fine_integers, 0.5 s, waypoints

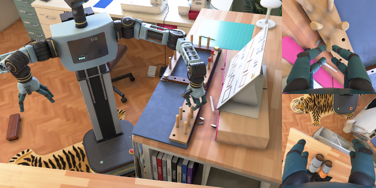R 401 -300 1218, 0 0 -100, 0 100 0, 112, tips 19 -66 131, 19 66 131, -19 66 131, -19 -66 131. L 544 406 1028, 0 -1 -100, -95 -30 0, 13, tips 18 14 131, 19 -15 132, -19 -15 131, -19 14 131. Base. Camera 1402 -99 2049, -70 19 -69, 34 94 -9
40080,-30042,121799,-6,-31388,15,11170,1857,-6589,13114,1857,6577,13118,-1857,6574,13120,-1857,-6574,13120,54443,40620,102825,25271,-18595,47,1294,1847,1396,13136,1857,-1518,13156,-1857,-1525,13083,-1857,1403,13116,0,0,0

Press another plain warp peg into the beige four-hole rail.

40074,-29959,121814,-3,-31394,13,11170,1857,-6583,13116,1857,6567,13123,-1857,6567,13123,-1857,-6567,13123,53977,40908,105219,25308,-18622,-59,0,1847,-1256,11624,1857,2310,10631,-1857,2120,10779,-1857,-2254,10723,4,-51,-1
